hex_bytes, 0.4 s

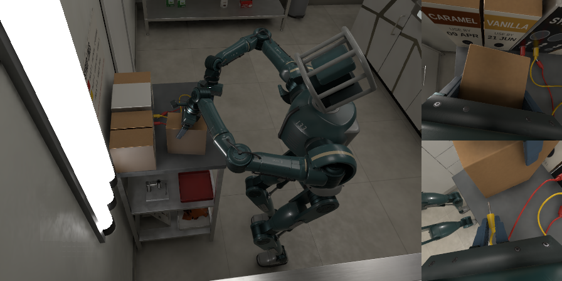R 42 1061 1060, -9 90 -43, -98 1 21, 14. L -75 1047 927, -41 91 1, 2 0 100, 95. Base. Camera 1178, 4 77 63, 100 -5 0

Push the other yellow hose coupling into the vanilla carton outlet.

82C6FA77F687705B45FFF8018008008077EA80E3A2800800800
